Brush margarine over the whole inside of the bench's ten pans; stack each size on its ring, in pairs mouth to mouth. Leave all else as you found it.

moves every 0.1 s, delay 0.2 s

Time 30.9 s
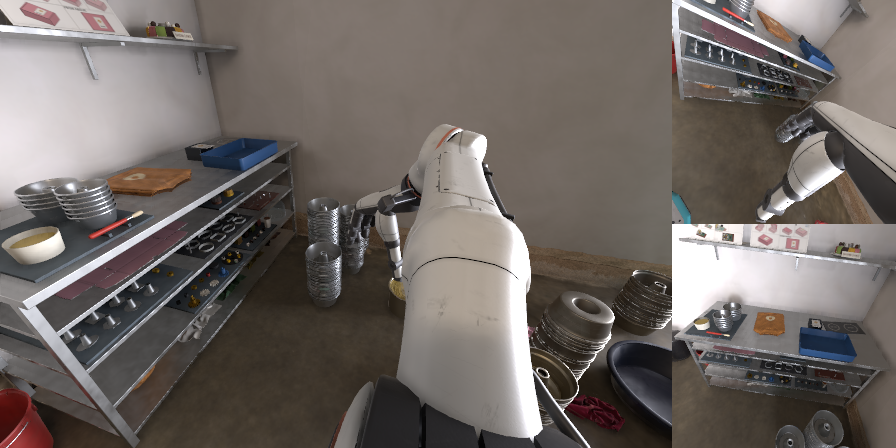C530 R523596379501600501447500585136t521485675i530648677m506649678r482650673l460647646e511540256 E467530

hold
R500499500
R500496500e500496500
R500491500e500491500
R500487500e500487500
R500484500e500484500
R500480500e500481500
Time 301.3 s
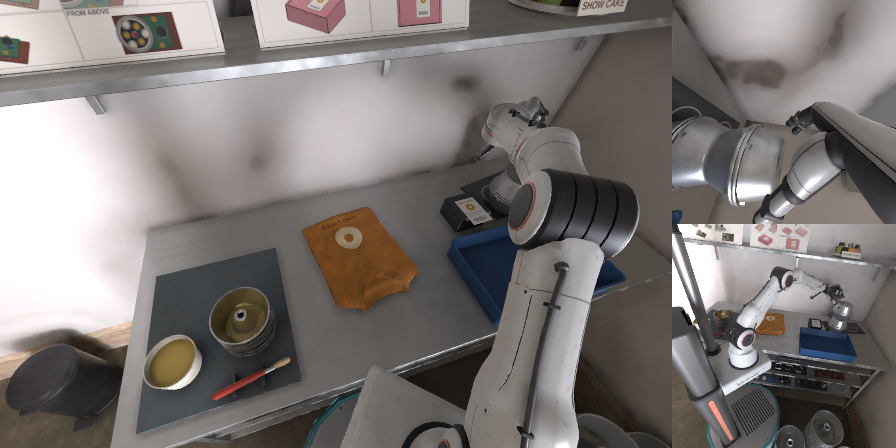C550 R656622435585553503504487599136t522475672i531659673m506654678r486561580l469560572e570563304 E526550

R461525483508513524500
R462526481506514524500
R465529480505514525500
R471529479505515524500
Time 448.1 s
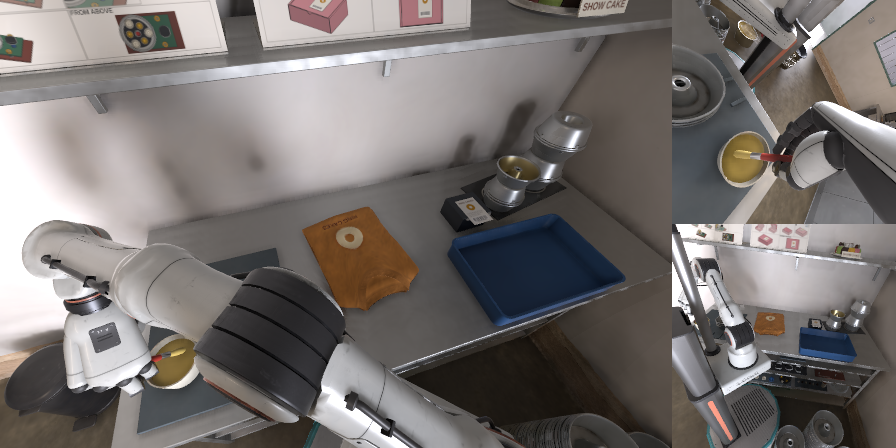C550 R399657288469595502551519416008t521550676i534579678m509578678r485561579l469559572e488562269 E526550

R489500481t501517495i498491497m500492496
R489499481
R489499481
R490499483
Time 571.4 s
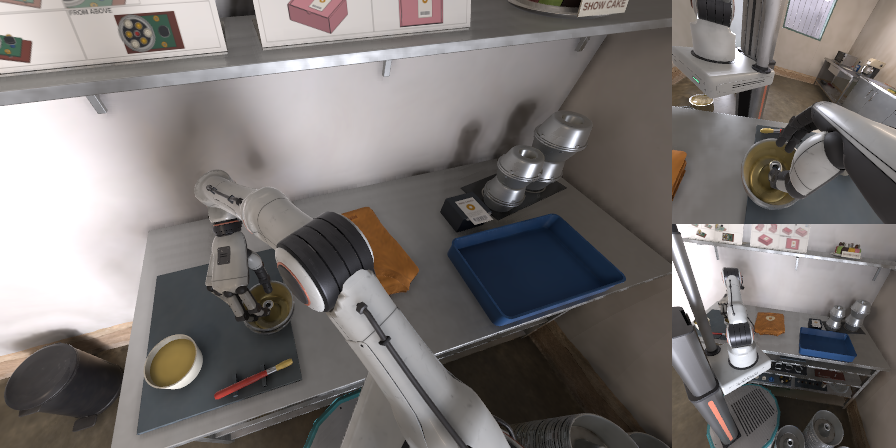C550 R455667327530595488492489401044t522534676i534599678m509599678r486557594l470555584e498575297 E526550

R501515499
R501513499
R501507499
hold
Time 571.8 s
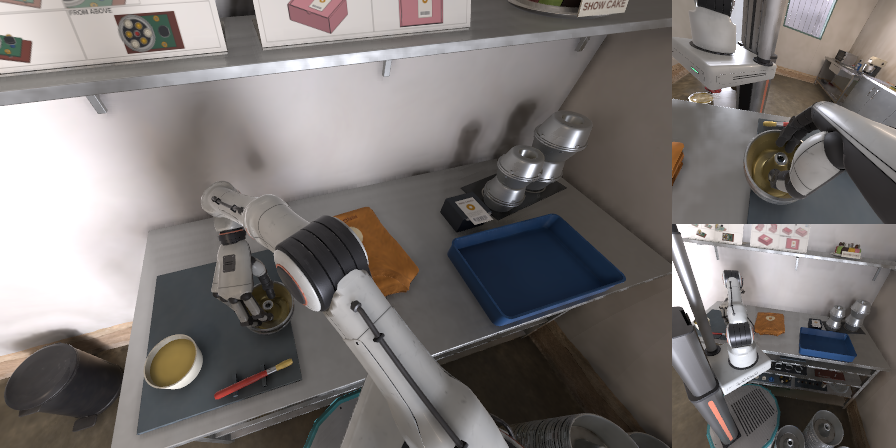C550 R455676327530594487492489401044t522534676i534599678m509599678r486557594l470555584e497579298 E526550

Rt499499501
Rm500502501
Rt499501500i500497500m500498500
Rt500506500i500495500m500495500
hold
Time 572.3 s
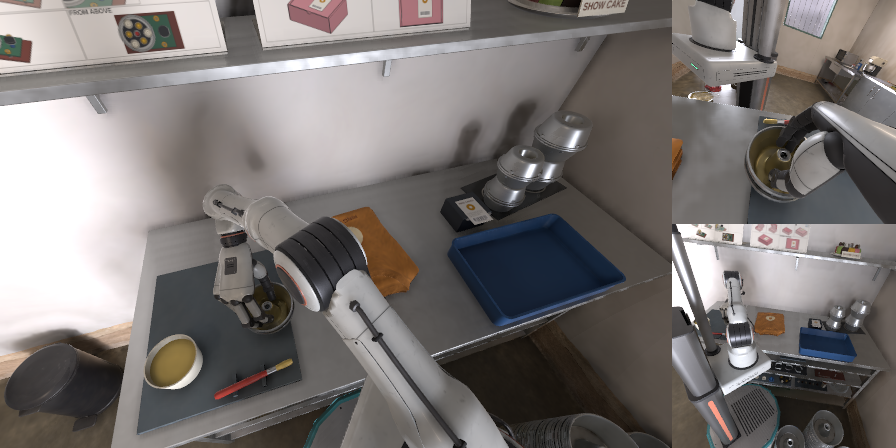C550 R455678327530595488492489401043t521534677i534599678m509598678r486557594l470555584e496579298 E526550

Rt500505500i500495500m500495500
Rt500499500i500495500m500501500
Rt500499500i500495500m500501500
Ri500495500
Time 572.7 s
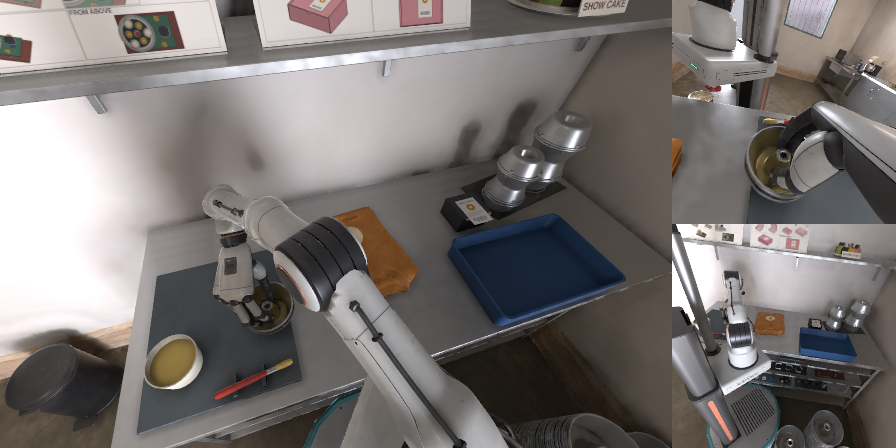C550 R455678327530595488492490401034t521538677i534593678m509594678r486557594l470555584e496579298 E526550

Ri500495500
Rt500507498i499498499m500497499
Rt501515497i499496498m500493498r500501496l500501497
Rt501516496i499495498r500500496l501500496
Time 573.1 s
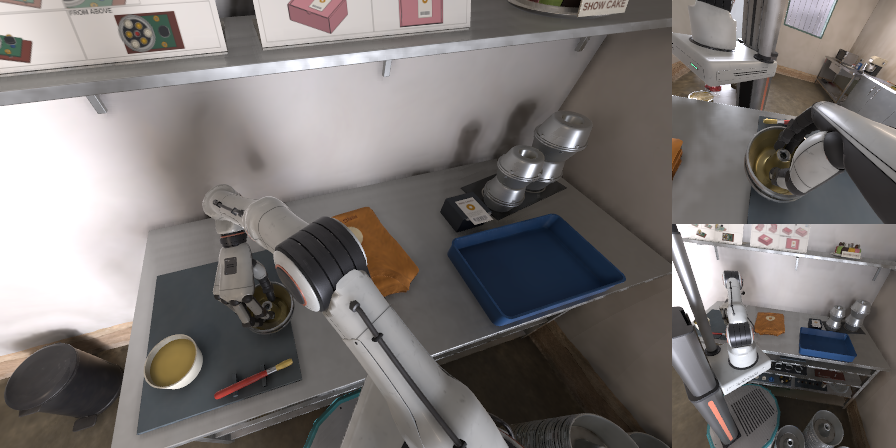C550 R455678327530595488492490401033t521537677i534589678m509595678r486557594l470555584e496579298 E526550

Rt502517496i499492498m500493498r500500496l501501496
R501497499t502519495i498490497m499491497r500500496l501501496
R501486499t502520494m499490496r500500496
R501474499t502520495i498489497m499489496r500501496l500501497
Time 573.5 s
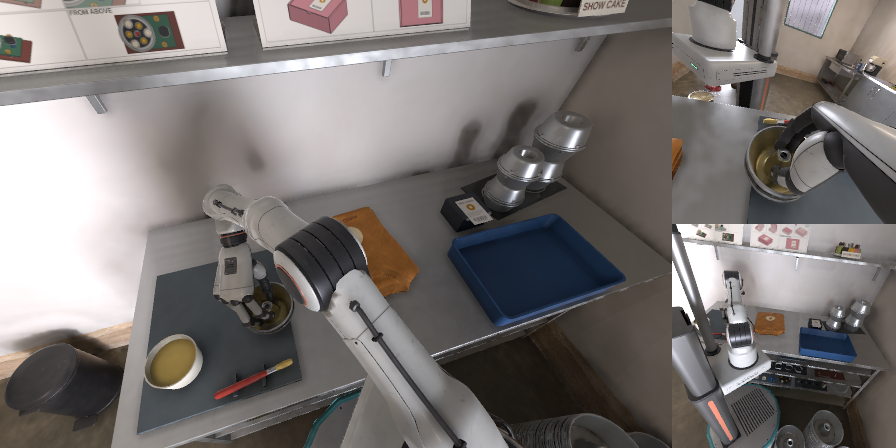C550 R455678327530595488492490401029t521541676i534589678m509594678r486557590l470556581e496579298 E526550

R500466500t500517495i499493498m500487495r499501496l500501497
R501464500t499513496i499495498m500489496r499501496l500501497
R501469499t499516495i499494498m500487495r499501496l500501497
R501476499t500520494i499493498m500486495l500501497
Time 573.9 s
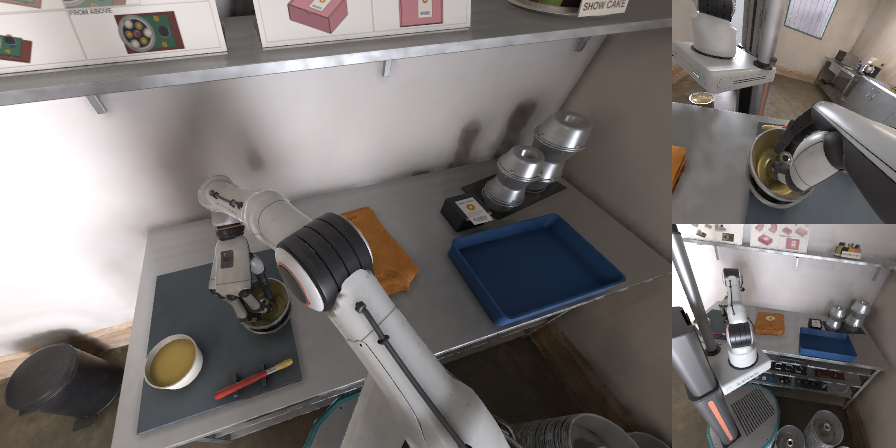C550 R455669327530595488492490401019t523547675i533582676m508592677r486557585l470558576e498575297 E526550

R501487499t500523492i499492497m500485494r500502498
R501495499
Rt500525492i498491497m499482493r500502499
Rr499502499
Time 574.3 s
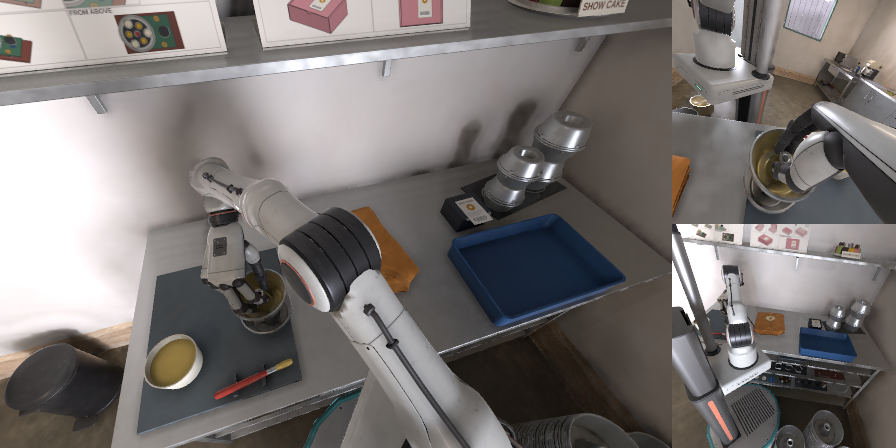C550 R455659327529595488492490401018t522547675i533581676m509592677r486558581l469559573e499571295 E526550

R501500499
hold
R502499500500501500500
R508498506500507502500
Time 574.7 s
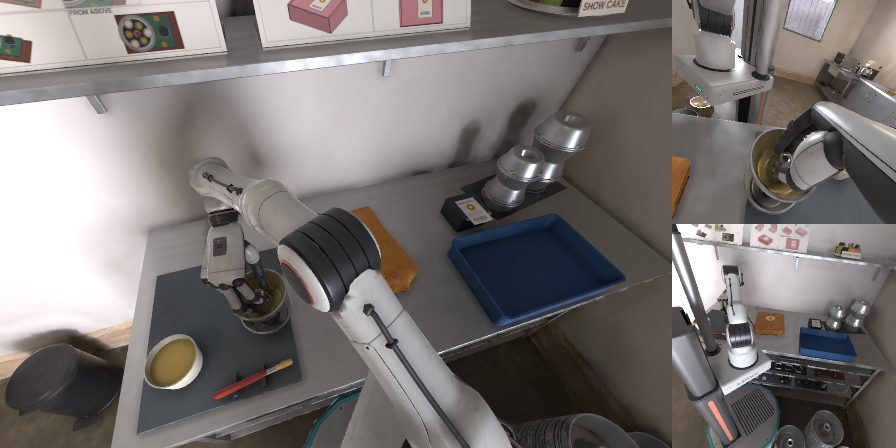C550 R455659327530595488492490401018t521547676i532581676m509592678r485561580l469559572e499571295 E526550

R515496512501514504500
R523495520501521505500
R527495524502526507500
R530496527503527507500
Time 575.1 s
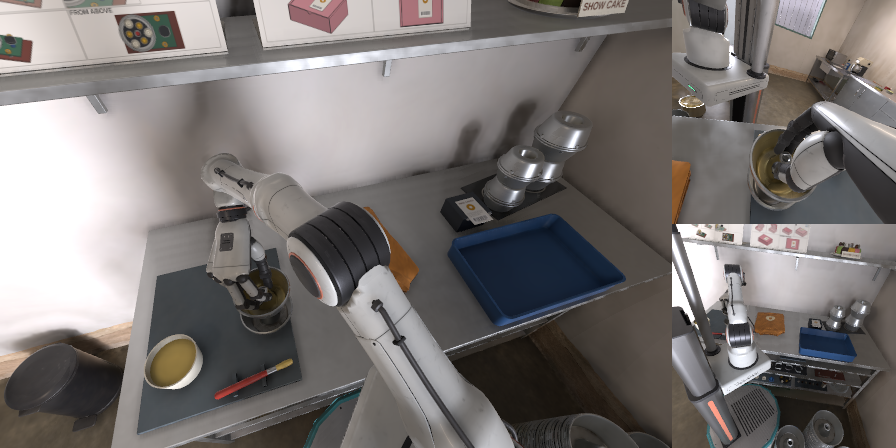C550 R458658330526595485482490402018t521547676i532581676m509592678r485561580l469559572e504569296 E526550

R532497529504528507500
R532498528505528507500
R533498528505528507500
R534499527505528507500
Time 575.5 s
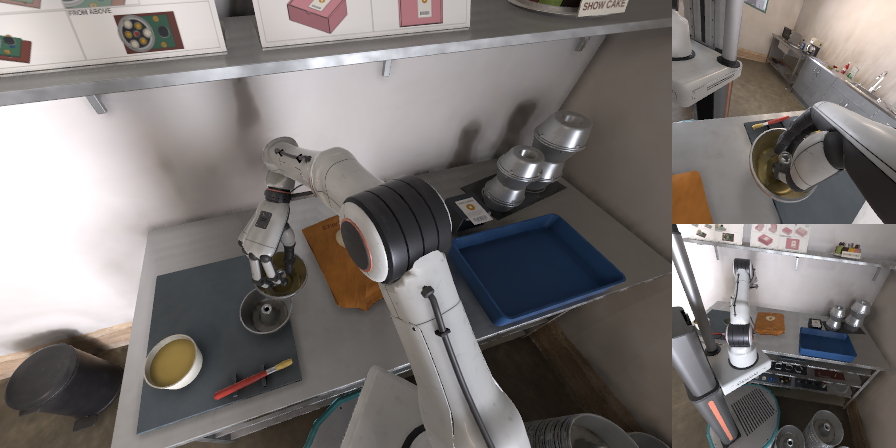C550 R469657341510598481446490417018t521547676i532581676m509592678r485561580l469559572e519560298 E526550

R533500526504528507500
R532500524504528507500t500524491i499492497m499481492
R531500523504528506500
R530499523503528506500
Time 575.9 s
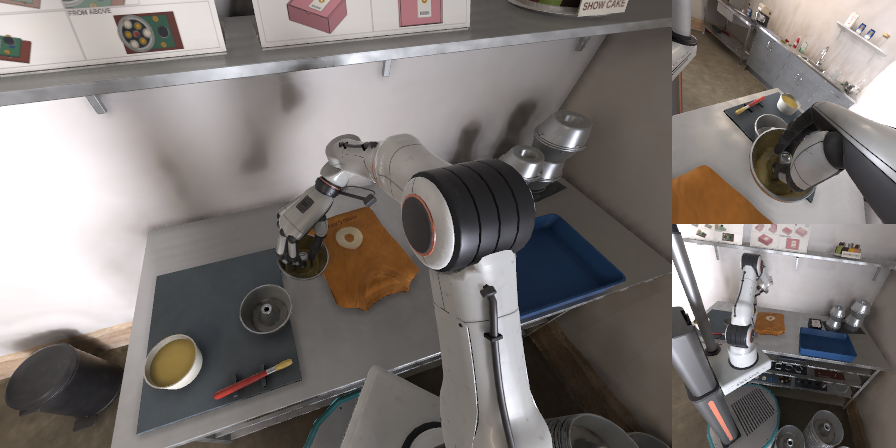C550 R482658353492599486417486446018t521547676i532581676m509592678r485561580l469559572e535552295 E526550

R530499523502528507500
R530499523501528507500i499493498
R529499522501529507500
R528499523501528506500
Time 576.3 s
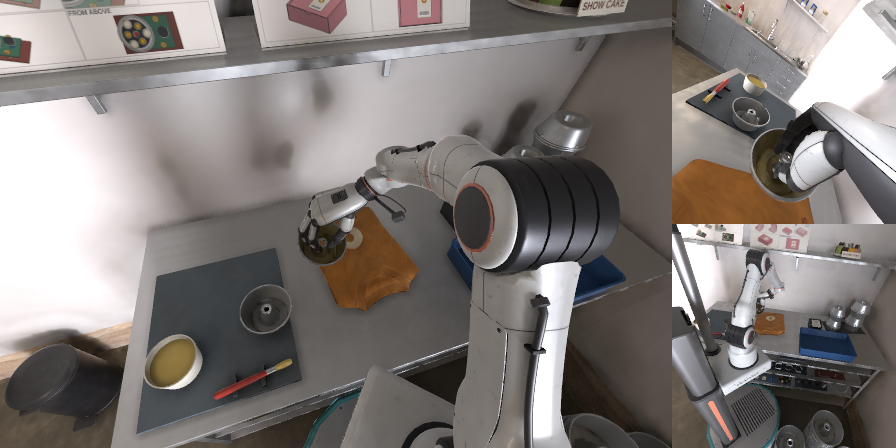C550 R494658365478598495404478485017t521548675i533580676m508592678r485561580l469559572e545547291 E526550

R530499523500528506500
R532498525500529506500
R533498525500529506500
R534497525500529506500
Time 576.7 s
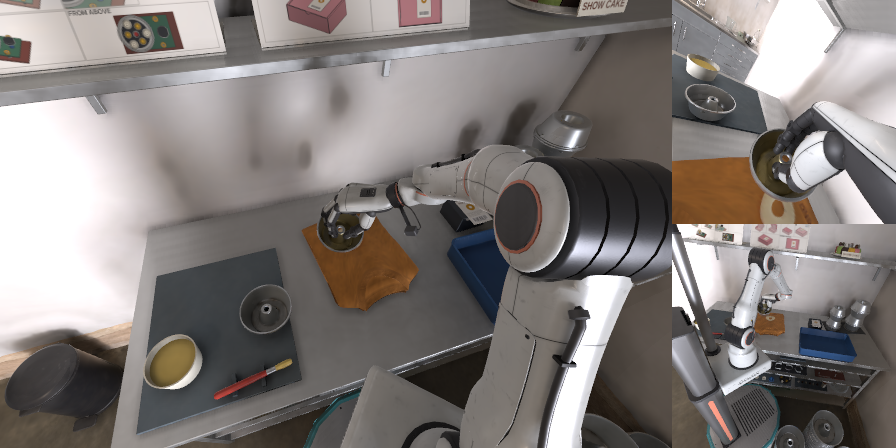C550 R507658376469595507409468526017t521548675i533580676m508592678r485561580l469559572e552545287 E526550

R536497526499529505500
R540497527499529504500
R542497528499529503500
R545495529499529502500
